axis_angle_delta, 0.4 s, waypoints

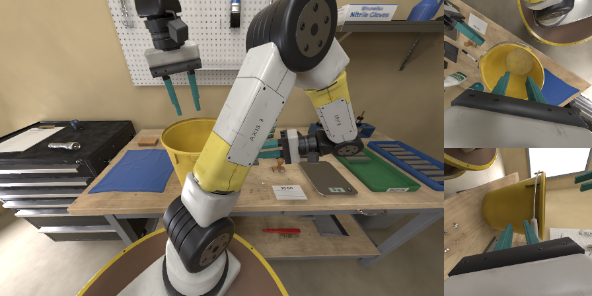R 142 -465 209, 83 44 -34, 24 27 93, 28. L 273 -294 383, 4 -19 -98, 47 87 -15, 42. Camera -77 -67 520, 57 -60 -56, -72 -69 0

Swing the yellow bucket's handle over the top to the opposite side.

right position: 0.4 0.2 -1.2; rotation: 0.63 -0.45 -0.63 3.9
left position: -0.1 -0.4 -0.2; rotation: -0.63 0.04 -0.77 0.9
